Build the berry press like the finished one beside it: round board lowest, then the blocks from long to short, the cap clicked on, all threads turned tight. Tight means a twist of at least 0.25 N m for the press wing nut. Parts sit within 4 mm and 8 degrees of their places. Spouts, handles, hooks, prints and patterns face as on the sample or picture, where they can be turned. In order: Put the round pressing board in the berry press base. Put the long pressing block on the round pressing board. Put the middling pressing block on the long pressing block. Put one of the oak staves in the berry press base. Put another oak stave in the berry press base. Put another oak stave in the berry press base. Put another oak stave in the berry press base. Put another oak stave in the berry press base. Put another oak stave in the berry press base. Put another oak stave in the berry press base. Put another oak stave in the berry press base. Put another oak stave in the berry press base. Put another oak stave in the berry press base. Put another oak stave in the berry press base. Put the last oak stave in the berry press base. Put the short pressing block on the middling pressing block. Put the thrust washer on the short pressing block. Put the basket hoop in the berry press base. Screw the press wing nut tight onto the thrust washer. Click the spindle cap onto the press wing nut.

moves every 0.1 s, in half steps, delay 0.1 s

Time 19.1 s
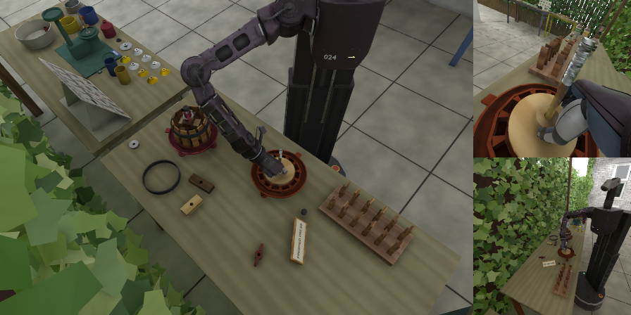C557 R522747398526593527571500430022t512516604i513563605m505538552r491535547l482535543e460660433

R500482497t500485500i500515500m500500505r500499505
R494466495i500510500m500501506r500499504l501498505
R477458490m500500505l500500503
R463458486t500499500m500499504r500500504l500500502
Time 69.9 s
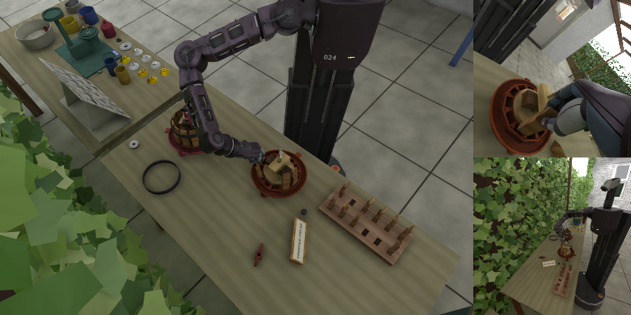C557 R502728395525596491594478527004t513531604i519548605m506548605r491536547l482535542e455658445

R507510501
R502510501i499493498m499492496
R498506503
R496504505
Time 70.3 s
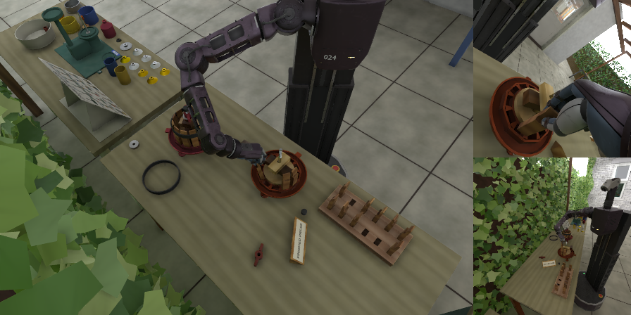C557 R502731395525596490594479528004t513531604i519548605m506548605r491536547l482535542e456659444

R495504506
R499504504500500503500
R506504499502500507500
R511504496503500510500
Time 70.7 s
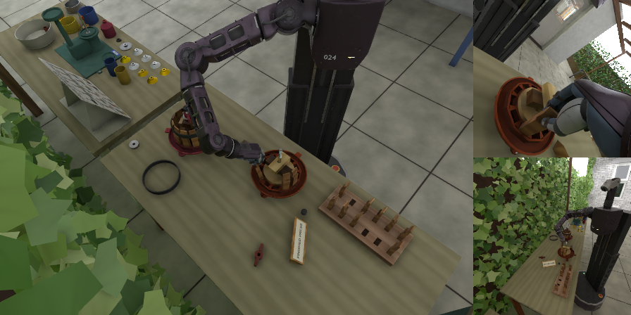C557 R501732396524596490594479528004t513531604i520548605m505547605r491536547l482535542e456659445

R512504494504500511500
R501500498500500500500
R497500500
hold
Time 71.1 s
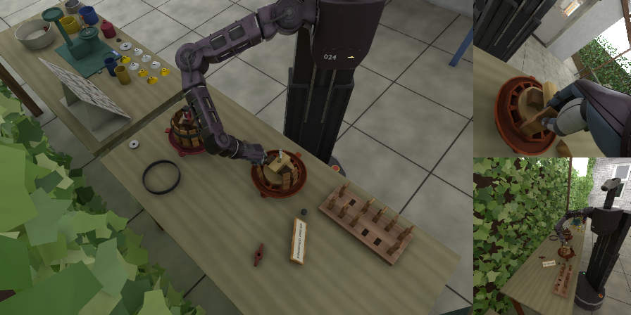C557 R503732396520598492594483528004t513531604i520548605m505547605r491536547l482535542e456659444

hold
hold
hold
R503488500
R503480500
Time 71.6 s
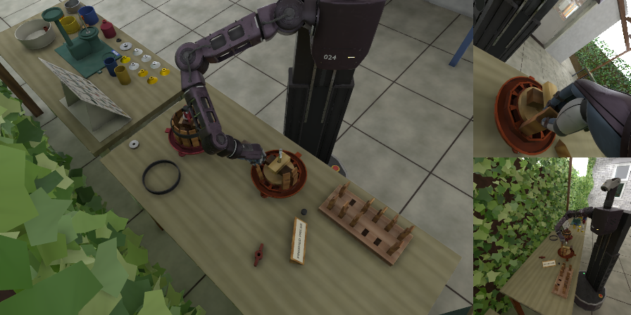C557 R502732396522597491594482528004t513531604i520548605m505547605r491536547l482535542e456659444

R502482501
hold
hold
hold
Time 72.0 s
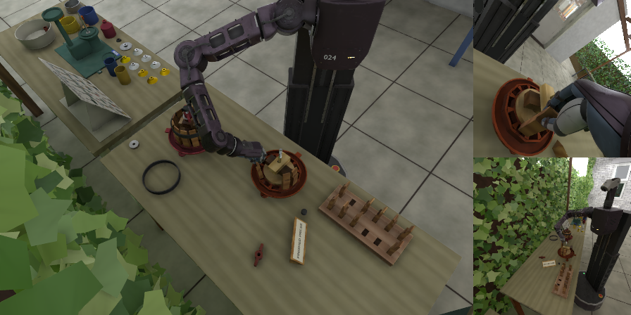C557 R502729396522597491594482528004t513531604i520548605m505547605r491536547l482535542e455658445

hold
hold
R501498498
hold
hold
R503500500
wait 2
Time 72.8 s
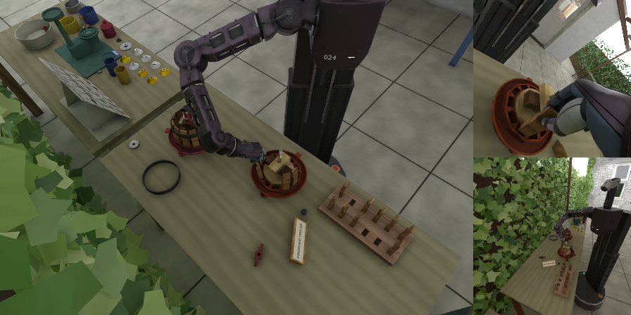C557 R502729396522597491594482528004t513531604i520548605m505547605r491536547l482535542e455658445

R503500500
R504502498503498500500
R506504495504496498500
R505506496m500493497
R504508498
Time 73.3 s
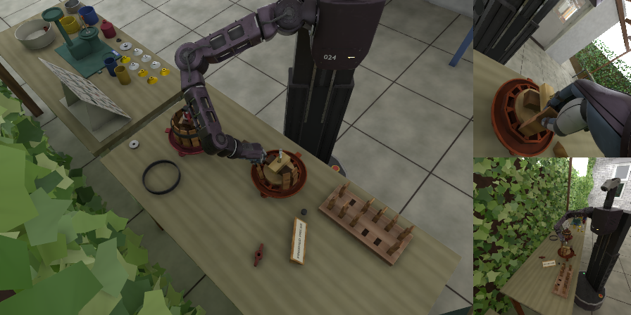C557 R503730395523597493594480529004t513531604i520548605m505547605r491536547l482535542e456659444

R499508502
R496506505
R495504506
R495504506
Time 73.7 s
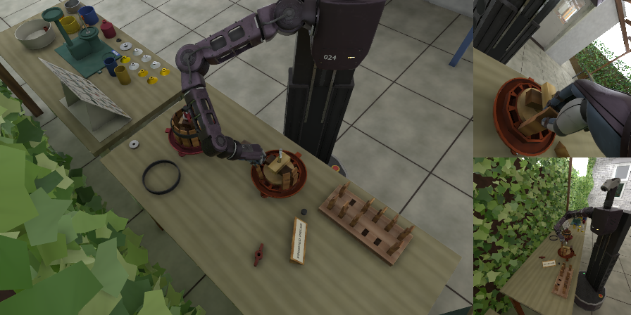C557 R502731396523597493593480530004t513531604i520548605m506547605r491536547l482535542e456660443

R502504501502500504500
R510506497505500509500
R514504495506500512500
R514504495504498511500
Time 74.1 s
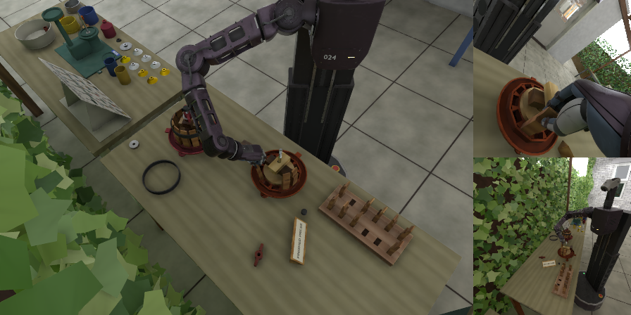C557 R502732396519598495594483529004t513531604i520548605m506547605r491536547l482535542e456660443

R514504495504498511500
R514506495504500511500
R514504495504500511500
R514506495504500511500
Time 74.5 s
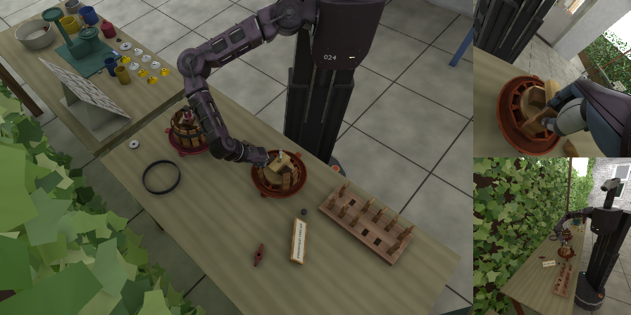C557 R504734395512599498595490529004t513531604i520548605m506547605r491536547l482535542e457661440

R514506495504498511500
R511506496505500509500
R511504496505500509500
R507504498
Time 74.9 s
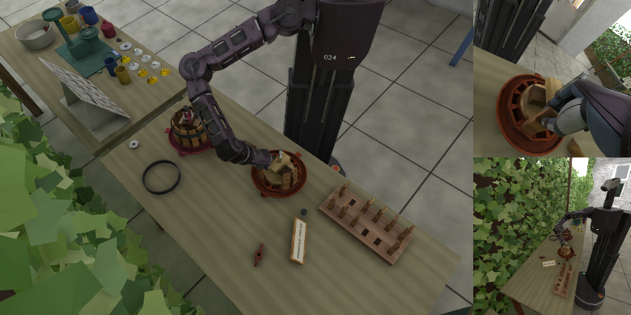C557 R506735394505600502596495529004t513531604i520548605m506547605r491536547l482535542e459662437

hold
hold
Rt501510497i499495498m499495498
R503502500t500503499i500498499m500498499
Rt500499500i500501500m500501500
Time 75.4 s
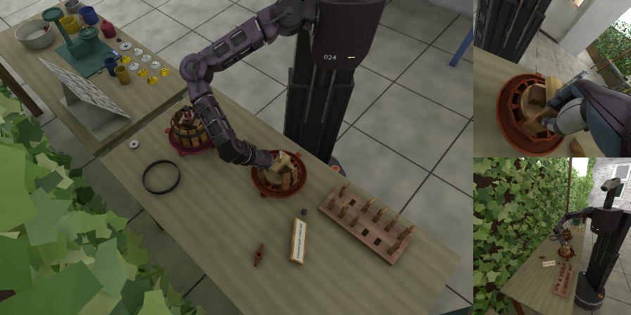C557 R507735394503600502596497529004t513531604i520548605m506547605r491536547l482535542e459663436

R503500500t500497500i500504500m500504500
R502490501t500495500i500505500m500506500
R502476501
R501454496t500498500i500503500r500500501l500500501
